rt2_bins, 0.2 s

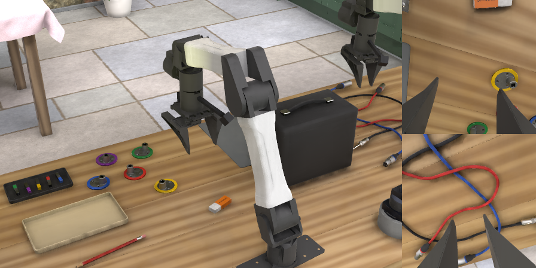R 411 -278 122, 5 3 -100, 24 97 4, 36. L 397 294 116, 2 0 -100, 0 100 0, 75. Camera -696 940 924, 73 -43 -52, -52 -85 -2

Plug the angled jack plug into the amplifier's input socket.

0 143 143 125 132 124 77 133 128 128 128 128 128 128 0
